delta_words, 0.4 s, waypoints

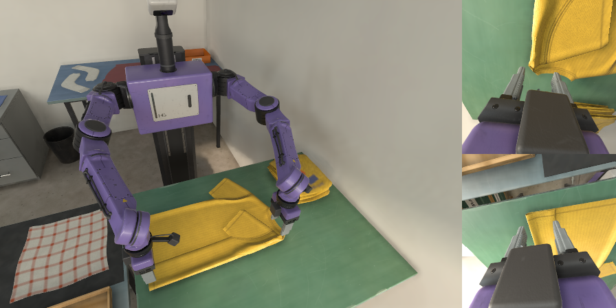R -214 707 317, 0 100 0, -37 0 93, 56. L 194 707 475, 0 100 0, -36 0 93, 56. Base. Camera 789, 2 64 77, 100 -4 0

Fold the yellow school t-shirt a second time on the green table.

R left 40 up 37 away 105 L left 61 up 44 away 126 tipaway 0 B500500500
